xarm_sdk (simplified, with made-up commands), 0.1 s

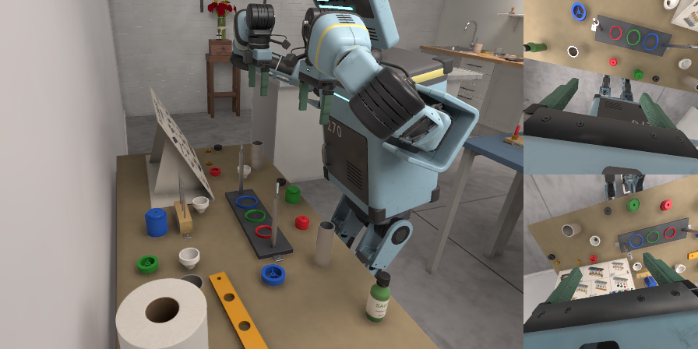R 331 -169 1255, -1 0 -100, 0 100 0, 110. L 279 122 1256, -1 0 -100, 0 -100 0, 110. Base. Camera 703 909 1513, -31 -84 -45, -94 33 4
right.set_servo_cartesian([330.7, -168.7, 1254.9, -179.9, -0.4, 179.9])
right.set_gripper_position(850)
left.set_servo_cartesian([279.3, 122.4, 1256.3, 179.8, 0.3, -0.1])
left.set_gripper_position(850)
base.move(0.0, 0.0, 0.0)

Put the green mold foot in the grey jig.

right.set_servo_cartesian([324.6, -169.7, 1256.5, -180.0, -0.1, 179.9])
left.set_servo_cartesian([273.2, 121.4, 1257.9, 179.9, -0.1, -0.1])
base.move(-2.3, -0.7, 0.0)
